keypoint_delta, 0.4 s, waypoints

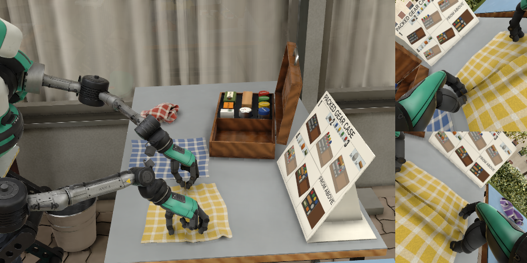R -58 859 1071, 2 100 1, 100 -2 9, 65, tips 15 7 125, 23 87 125, 7 87 126, -10 40 66, -21 39 59. L -66 855 1292, 1 100 0, -100 1 4, 0, tips 16 -41 123, 24 -57 125, 6 -56 124, -10 -43 56, -22 -41 51. Base. Camera 1702, -1 46 89, 100 3 0

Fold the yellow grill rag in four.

R500506499495500500504500501t500499500i500501500m500501500r500500500l500500500 L500500500505500500496500500t501490497i499506498m500505498r500500500l500500500 B500500500
